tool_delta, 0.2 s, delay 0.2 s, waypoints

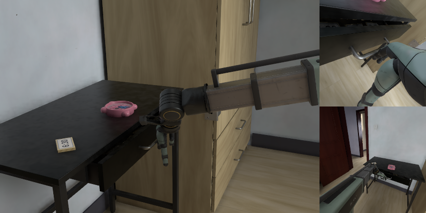R 3 508 996, 0 100 -1, -9 1 100, 96, tips 15 -12 123, 24 106 124, 6 106 126, -10 40 66. Camera 521, -1 33 94, 100 2 0

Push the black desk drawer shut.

R538523499500501500499t500501501i502504498m500499500r500500499
